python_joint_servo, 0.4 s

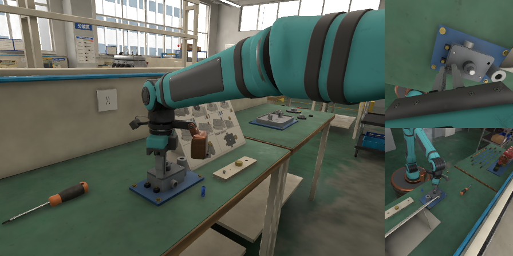R joints 22 9 96 0 74 133, 699 -253 71, 0 0 -100, 42 -91 0, 15. Camera 289 212 390, 53 -80 -28, -83 -56 4
arm.servo_j([0.378, 0.165, 1.673, 0.003, 1.298, 2.326])
arm.gripper.move(0.015)

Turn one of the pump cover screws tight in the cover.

arm.servo_j([0.378, 0.166, 1.673, 0.003, 1.301, 1.352])
